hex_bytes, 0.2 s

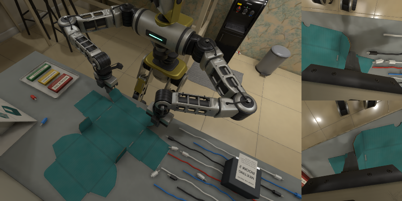R -172 669 499, 0 100 0, 81 0 -58, 0. L 84 668 316, 1 100 0, 81 -1 -58, 0. Base. Camera 1579, 7 83 56, 100 -8 0

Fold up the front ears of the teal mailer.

7FE91E7D3800800800FF78006DE7D6800800800FF9800800800
